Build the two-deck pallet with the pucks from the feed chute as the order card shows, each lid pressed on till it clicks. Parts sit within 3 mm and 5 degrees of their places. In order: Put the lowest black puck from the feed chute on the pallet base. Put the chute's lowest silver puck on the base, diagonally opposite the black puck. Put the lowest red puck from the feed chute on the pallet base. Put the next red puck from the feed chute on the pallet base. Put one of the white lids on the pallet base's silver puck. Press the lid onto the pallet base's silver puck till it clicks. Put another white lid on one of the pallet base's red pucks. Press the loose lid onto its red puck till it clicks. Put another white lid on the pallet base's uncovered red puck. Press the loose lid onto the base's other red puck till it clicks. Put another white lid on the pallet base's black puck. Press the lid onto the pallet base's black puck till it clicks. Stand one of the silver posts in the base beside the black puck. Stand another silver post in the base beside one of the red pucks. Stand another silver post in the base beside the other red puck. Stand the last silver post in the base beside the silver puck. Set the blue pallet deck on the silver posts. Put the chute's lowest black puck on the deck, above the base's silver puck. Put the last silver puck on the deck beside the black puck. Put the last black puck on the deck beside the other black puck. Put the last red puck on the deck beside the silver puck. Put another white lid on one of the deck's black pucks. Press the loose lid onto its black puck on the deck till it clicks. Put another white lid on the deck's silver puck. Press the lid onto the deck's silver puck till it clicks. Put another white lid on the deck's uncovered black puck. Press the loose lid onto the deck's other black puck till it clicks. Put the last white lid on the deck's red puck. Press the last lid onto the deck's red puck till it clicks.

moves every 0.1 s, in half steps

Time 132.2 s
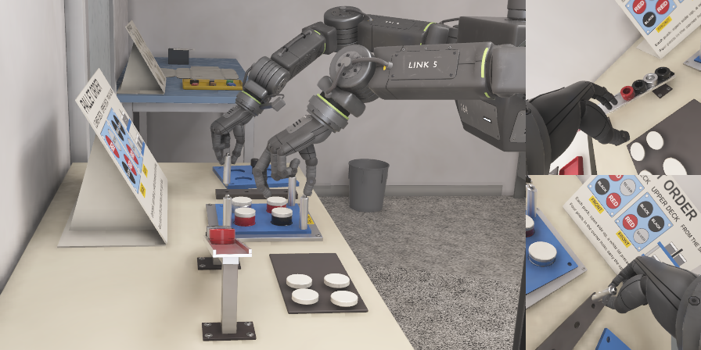C515 R483597631500600500407500464005t513526604i513550605m505537554r492534549l482534545e551531698 L511579514500600500599500510049t512492605i520430605m505430605r492466555l482467550e599527478

R497484394m500501498r500501498l500501498
R498502387e455502413
R499514401e461510418
R500516425e473508436
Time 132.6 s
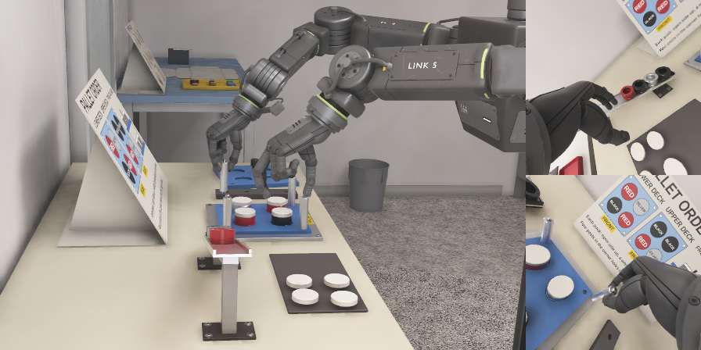C515 R482598613500600501407500464005t513526604i513550605m505538553r492535548l482535543e544531685 L510579513500600500599500510049t512492605i520430605m505430605r492466555l482467550e599527478

R502512457r500501499
R503506481
hold
hold
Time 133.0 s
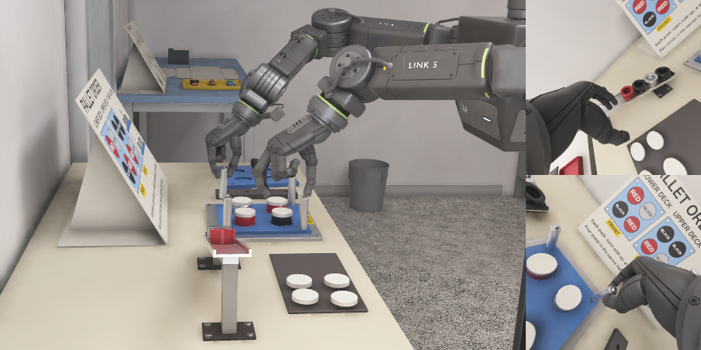C515 R482599609500600500407500464005t513526604i513550605m505538553r492535547l482535543e542532680 L510579514500600500599500510049t512492605i520430605m505430605r492466555l482467550e599527478

hold
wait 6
R500502503
R501508506
R502516504
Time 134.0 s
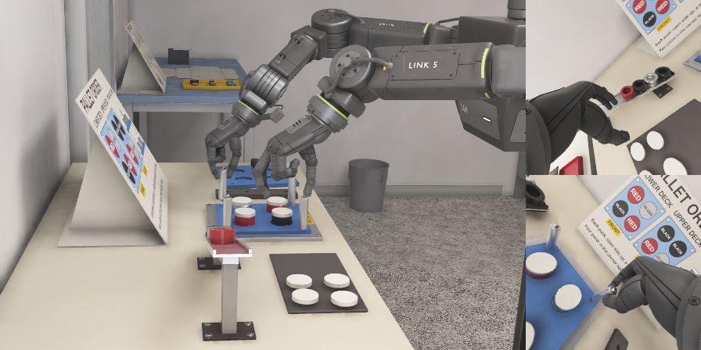C515 R482600609500600500407500464005t513526604i513550605m505538553r492535547l482535543e542533680 L510579513500600500599500510049t512492605i520430605m505430605r492466555l482467550e599527478

R502520504
R502516501
R502510501
hold
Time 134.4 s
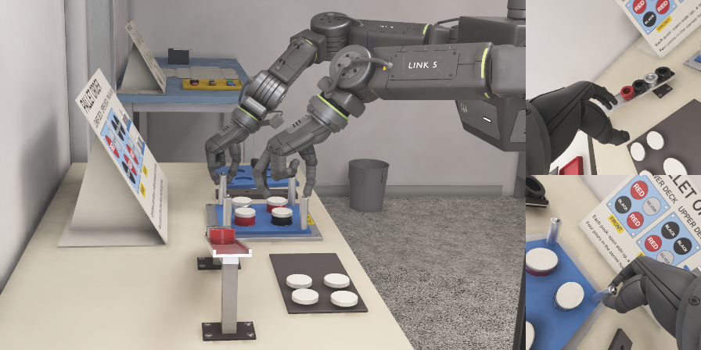C515 R482603609500600500407500464005t513526604i513550605m505538553r492535547l482535543e541534679 L510579514500600500599500510049t512492605i520430605m505430605r492466555l482467550e599527478

hold
hold
R502502501
R502504501t502507498i501494498
Rt500502500i500498500
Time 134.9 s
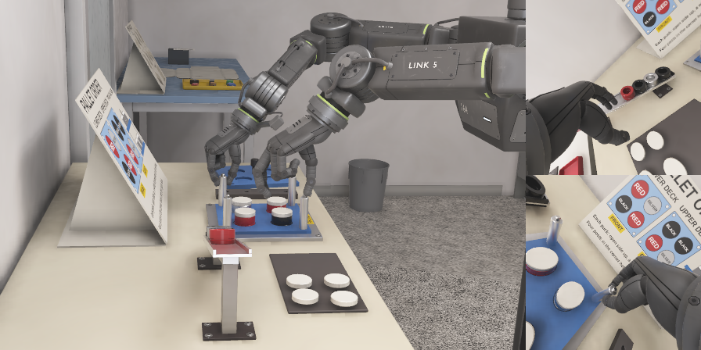C515 R482604609500600500407500464005t513526604i513550605m505538553r492535547l482535543e541535679 L510579514500600500599500510049t512492605i520430605m505430605r492466555l482467550e599527478

Rt500499500i500501500
R503498503i500501500
Rt500498500i500502500
Rt500498500i500502500
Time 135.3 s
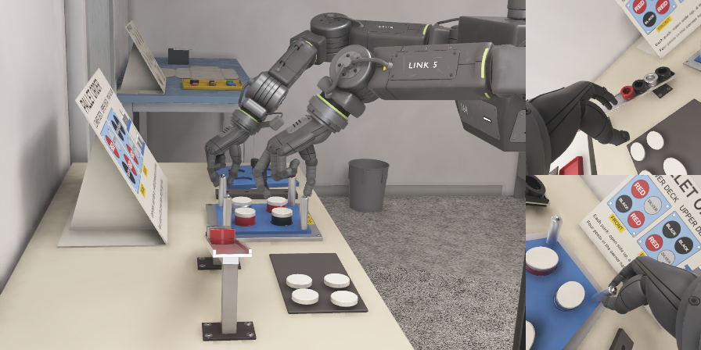C515 R482604609500600500407500464008t513524604i513552605m505538553r492535547l482535543e541535679 L510579514500600500599500510049t512492605i520430605m505430605r492466555l482467550e599527478

Rt500496500i500503500
Rt500497500i500505500m500499502r500500501l500500501
Rm500500504r500499503l500499503
Ri500504500m500500505r500499506l501498504
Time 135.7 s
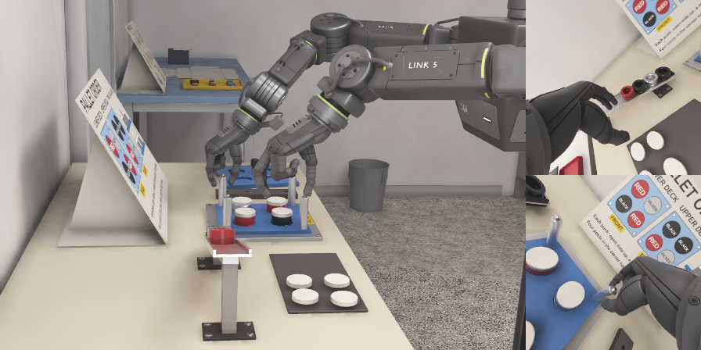C515 R482604609500600500407500464013t513521604i513557605m505537555r492535549l482534544e541535679 L510579514500600500599500510049t512492605i520430605m505430605r492466555l482467550e599527478

R502498501m500500505l500499505
R502486501m500500505l500500503
R502472501m500501503r500500502l500500503
R503448503m500500502
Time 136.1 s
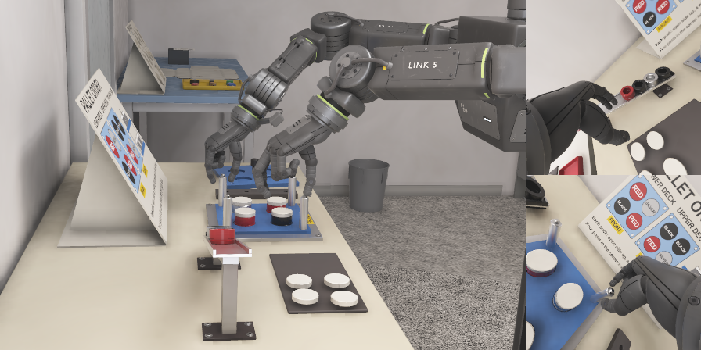C515 R482601609500600500407500464015t513521604i513559605m505537560r492534553l482533549e542534680 L510579514500600500599500510049t512492605i520430605m505430605r492466555l482467550e599527478

R504432508m500500502r500500502
R509434526498502499500e514464527
R515450551498504499500t500498500i500501500e521470544
R522472586498508499500e535480571
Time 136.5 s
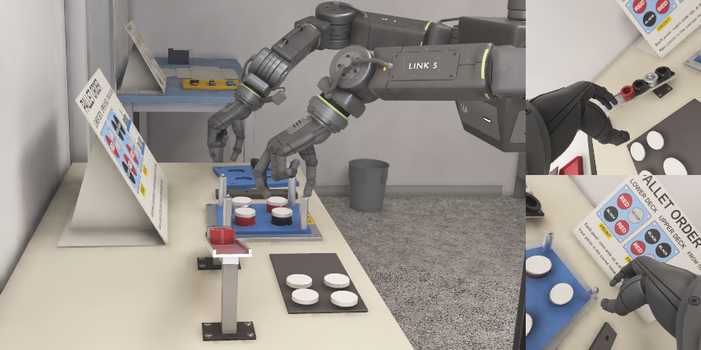C515 R483591614500600500406500466016t513520604i513559605m505537562r492534555l482533550e544528684 L510579513500600501599500510049t512492605i520430605m505430605r492466555l482467550e599527478

R527488611500510500500e546492588
R533496629500510500500e557500597
R535502636501510498500e566504596
R535508639501510498500e573510594
